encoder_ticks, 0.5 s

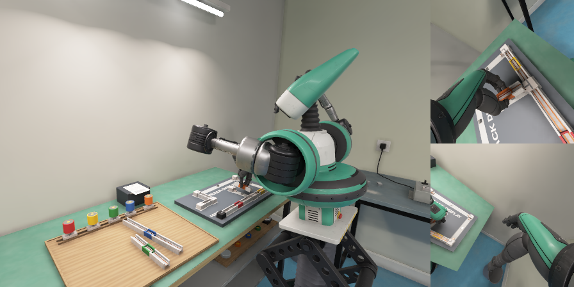R joints 131 89 -64 111 -81 111 -156, 329 -400 1266, 0 0 -100, 100 0 0, 96, tips 15 -12 123, 21 106 124, 4 106 125, -13 107 122, -28 104 102. L joints 105 11 -107 98 94 -47 -6, 399 -127 888, 7 18 -98, -1 98 18, 18, tips 15 -31 124, 24 -64 125, 7 -64 125, -10 -43 56, -22 -42 51. Torso joints 241. Base. Camera -231 833 1351, 64 -74 -21, -75 -66 3
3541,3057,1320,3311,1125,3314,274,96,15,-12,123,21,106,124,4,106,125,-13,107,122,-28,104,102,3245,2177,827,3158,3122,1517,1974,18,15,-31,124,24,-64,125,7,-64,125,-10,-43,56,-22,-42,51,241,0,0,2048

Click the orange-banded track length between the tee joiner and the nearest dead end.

3541,3057,1320,3311,1125,3315,274,96,15,-12,123,21,106,124,4,106,125,-13,107,122,-28,104,102,3248,2171,803,3178,3065,1538,2028,3,19,-60,112,21,-49,120,6,-50,119,-10,-43,56,-21,-42,51,241,0,0,2048
